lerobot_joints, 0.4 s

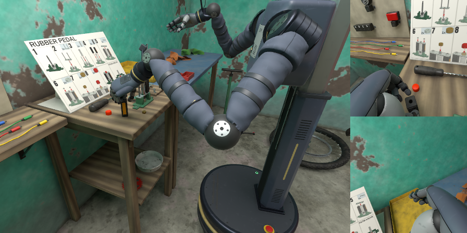R joints 27 52 0 139 35 -90 103, 511 -286 1089, 65 50 -57, 64 -76 7, 96, tips 15 -12 123, 21 106 124, 4 106 125, -13 107 122, -28 104 102. L joints 32 35 -26 109 26 -81 68, 599 209 872, 19 -38 -91, -90 -44 0, 19, tips 16 -24 124, 15 -71 125, 6 -43 74, -10 -40 66, -22 -39 59. Torso joints 631. Base. Camera 271 870 1190, 16 -86 -48, -98 -20 3
{"right_j1.pos": 27.4, "right_j2.pos": 52.4, "right_j3.pos": -0.3, "right_j4.pos": 139.4, "right_j5.pos": 35.4, "right_j6.pos": -89.9, "right_j7.pos": 102.8, "right_grip.pos": 100, "right_thumb_x.pos": 14.9, "right_thumb_y.pos": -12.0, "right_thumb_z.pos": 123.1, "right_index_x.pos": 21.1, "right_index_y.pos": 105.7, "right_index_z.pos": 124.2, "right_middle_x.pos": 3.9, "right_middle_y.pos": 106.3, "right_middle_z.pos": 125.3, "right_ring_x.pos": -12.5, "right_ring_y.pos": 106.7, "right_ring_z.pos": 121.6, "right_little_x.pos": -28.2, "right_little_y.pos": 104.4, "right_little_z.pos": 102.2, "left_j1.pos": 31.7, "left_j2.pos": 34.6, "left_j3.pos": -26.0, "left_j4.pos": 109.4, "left_j5.pos": 26.2, "left_j6.pos": -80.7, "left_j7.pos": 67.5, "left_grip.pos": 19, "left_thumb_x.pos": 15.7, "left_thumb_y.pos": -23.5, "left_thumb_z.pos": 123.9, "left_index_x.pos": 15.4, "left_index_y.pos": -70.9, "left_index_z.pos": 125.2, "left_middle_x.pos": 5.8, "left_middle_y.pos": -43.2, "left_middle_z.pos": 74.3, "left_ring_x.pos": -10.0, "left_ring_y.pos": -40.3, "left_ring_z.pos": 65.7, "left_little_x.pos": -21.5, "left_little_y.pos": -39.3, "left_little_z.pos": 59.3, "t1.pos": 630.9, "forward.pos": 0.0, "left.pos": 0.0, "turn_left.pos": 0.0}

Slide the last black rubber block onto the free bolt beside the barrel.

{"right_j1.pos": 27.4, "right_j2.pos": 52.4, "right_j3.pos": -0.3, "right_j4.pos": 139.4, "right_j5.pos": 35.4, "right_j6.pos": -89.9, "right_j7.pos": 102.8, "right_grip.pos": 100, "right_thumb_x.pos": 14.9, "right_thumb_y.pos": -12.0, "right_thumb_z.pos": 123.1, "right_index_x.pos": 21.1, "right_index_y.pos": 105.6, "right_index_z.pos": 124.2, "right_middle_x.pos": 3.9, "right_middle_y.pos": 106.3, "right_middle_z.pos": 125.3, "right_ring_x.pos": -12.6, "right_ring_y.pos": 106.7, "right_ring_z.pos": 121.6, "right_little_x.pos": -28.2, "right_little_y.pos": 104.3, "right_little_z.pos": 102.2, "left_j1.pos": 31.7, "left_j2.pos": 34.6, "left_j3.pos": -26.0, "left_j4.pos": 109.4, "left_j5.pos": 26.2, "left_j6.pos": -80.8, "left_j7.pos": 67.5, "left_grip.pos": 12, "left_thumb_x.pos": 15.1, "left_thumb_y.pos": -27.9, "left_thumb_z.pos": 123.9, "left_index_x.pos": 14.5, "left_index_y.pos": -66.1, "left_index_z.pos": 125.2, "left_middle_x.pos": 5.7, "left_middle_y.pos": -43.3, "left_middle_z.pos": 74.5, "left_ring_x.pos": -10.1, "left_ring_y.pos": -40.3, "left_ring_z.pos": 65.8, "left_little_x.pos": -20.8, "left_little_y.pos": -39.3, "left_little_z.pos": 59.1, "t1.pos": 630.9, "forward.pos": 0.2, "left.pos": 0.0, "turn_left.pos": 0.0}
